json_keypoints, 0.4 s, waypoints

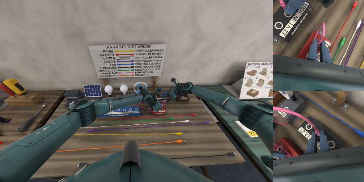R 628 -239 60, 45 56 -70, 78 -63 -1, 8. L 516 -193 56, 23 -61 -76, -94 -35 -1, 9. Base. Camera 111 -3 570, 75 -3 -66, -5 -100 0
{"right": {"points": [574.9, -306.4, 143.6, 617.4, -230.1, 60.1, 639.5, -247.9, 59.9]}, "left": {"points": [487.9, -120.4, 147.0, 502.5, -198.4, 55.9, 529.2, -188.4, 56.1]}, "base": [0.0, 0.0, 0.000]}

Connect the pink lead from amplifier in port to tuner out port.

{"right": {"points": [575.2, -305.9, 127.5, 620.7, -232.7, 43.4, 636.2, -245.3, 43.2]}, "left": {"points": [488.7, -120.5, 131.8, 506.5, -196.0, 39.7, 525.3, -189.0, 39.8]}, "base": [-0.1, 0.0, 0.000]}
